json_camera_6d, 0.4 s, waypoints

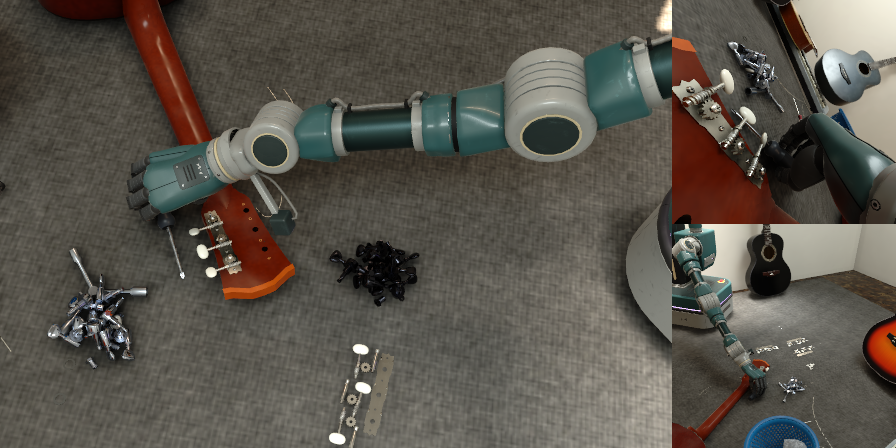R -238 -24 1103, -44 21 88, -84 27 -48, 20, tips 7 27 124, 21 61 125, 4 63 127, -13 61 123, -28 65 109. Camera 1004, 8 -46 -88
{"arm": {"position": [-0.238, -0.024, 1.103], "rotation": [0.334, 0.941, -0.055, -0.836, 0.269, -0.479], "gripper": 0.020, "thumb": [0.007, 0.027, 0.124], "index": [0.021, 0.061, 0.125], "middle": [0.004, 0.063, 0.127], "ring": [-0.013, 0.061, 0.123], "little": [-0.028, 0.065, 0.109]}}

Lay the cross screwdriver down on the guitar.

{"arm": {"position": [-0.238, -0.018, 1.103], "rotation": [0.428, 0.903, -0.035, -0.782, 0.351, -0.515], "gripper": 0.005, "thumb": [0.010, 0.041, 0.120], "index": [0.021, 0.055, 0.123], "middle": [0.004, 0.059, 0.125], "ring": [-0.013, 0.059, 0.122], "little": [-0.028, 0.065, 0.109]}}
